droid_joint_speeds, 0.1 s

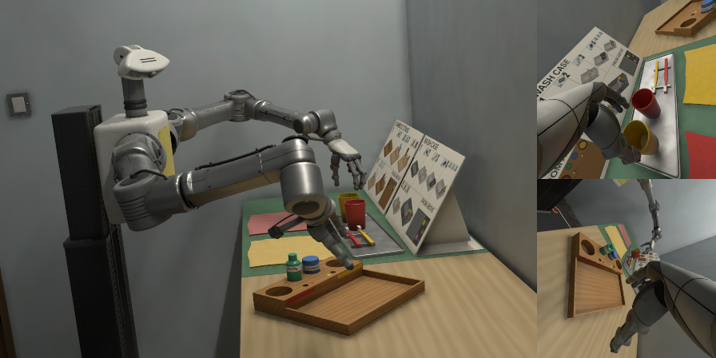R joints 17 85 -1 72 133 -90 -109, 531 -619 966, 45 18 -87, -9 98 15, 104, tips 9 -10 133, 25 112 135, 6 113 135, -11 113 131. L joints 72 73 -75 110 89 -43 4, 660 248 914, 0 -1 -100, -65 76 0, 81, tips 11 -2 134, 26 -99 136, 7 -100 135, -11 -43 71. Torso joints 646. Base. Camera 396 -1998 1416, 0 98 -20, 100 -2 -10

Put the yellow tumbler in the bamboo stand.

[0.00, 0.00, 0.00, 0.00, 0.00, 0.00, 0.00, 0.00, 0.000, 0.000, 0.000, 0.000, 0.000, 0.000, 0.000, 0.000, 0.000, 0.000, 0.000, 0.000, -0.03, -0.03, 0.00, -0.06, 0.01, 0.02, -0.05, 0.22, 0.000, 0.000, 0.000, 0.000, 0.000, 0.000, 0.000, 0.000, 0.000, 0.000, 0.000, 0.000, 0.000, 0.000, 0.000, 0.00]
